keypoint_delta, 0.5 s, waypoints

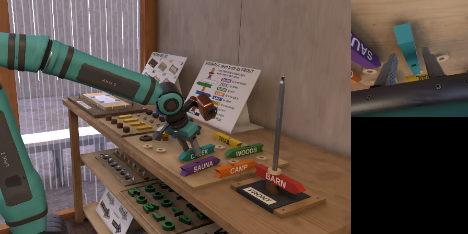R 61 426 1172, 36 87 34, -69 0 72, 46. Camera 1288, 0 26 97, 100 -1 0

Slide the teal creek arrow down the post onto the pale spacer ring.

R504513504473499529529499471
